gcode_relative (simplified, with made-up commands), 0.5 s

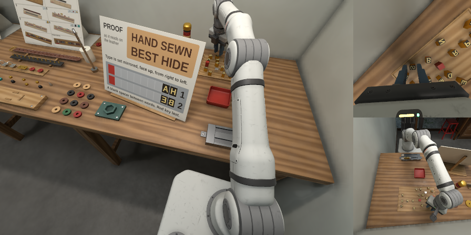R 796 171 50, 17 -12 -98, -59 -81 0, 26. Base. Camera -8 170 541, 54 16 -83, 29 -96 0

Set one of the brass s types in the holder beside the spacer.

G91 G1 X2.3 Y-1.9 Z-19.5
